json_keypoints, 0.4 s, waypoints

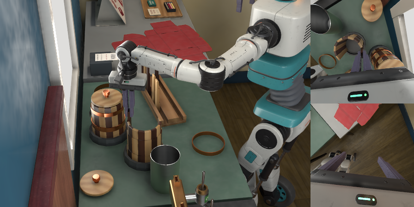R 381 -318 321, 0 0 -100, 0 -100 0, 128. L 344 624 201, 0 0 -100, 88 48 0, 7. Base. Camera -516 1555 1130, 51 -64 -57, -78 -62 0
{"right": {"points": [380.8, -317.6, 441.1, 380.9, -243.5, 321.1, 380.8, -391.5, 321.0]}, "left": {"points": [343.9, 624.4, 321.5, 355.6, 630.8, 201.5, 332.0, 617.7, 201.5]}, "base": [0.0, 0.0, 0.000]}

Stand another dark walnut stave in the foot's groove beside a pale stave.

{"right": {"points": [380.7, -317.8, 441.0, 380.7, -243.7, 321.0, 380.7, -391.7, 320.9]}, "left": {"points": [341.3, 629.8, 305.4, 350.0, 634.7, 185.4, 332.4, 625.1, 185.4]}, "base": [0.2, -0.1, 0.000]}
